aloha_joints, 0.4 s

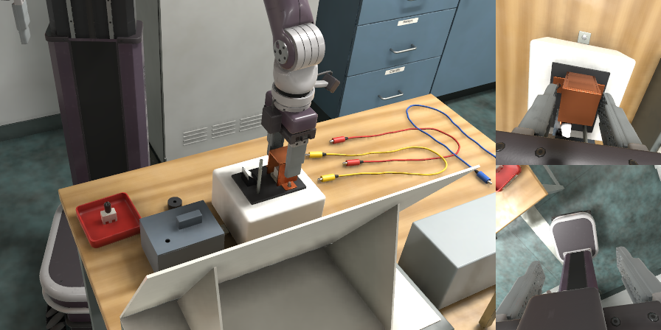R joints -19 11 27 116 0 27 19, 349 -85 291, -1 0 -100, 0 -100 0, 94. L joints 27 59 23 58 0 40 -95, 504 420 138, 0 0 -100, 92 38 0, 54. Torso joints 906. Camera 1278 253 777, -76 10 -64, 8 99 7
[0.480, 1.033, 0.398, 1.017, -0.005, 0.691, -1.653, 0.57, -0.340, 0.187, 0.464, 2.021, 0.007, 0.478, 0.333, 1.00, 0.906]

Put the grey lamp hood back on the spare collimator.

[0.475, 0.962, 0.401, 1.062, -0.004, 0.713, -1.650, 0.57, -0.339, 0.185, 0.465, 2.023, 0.007, 0.477, 0.332, 1.00, 0.906]
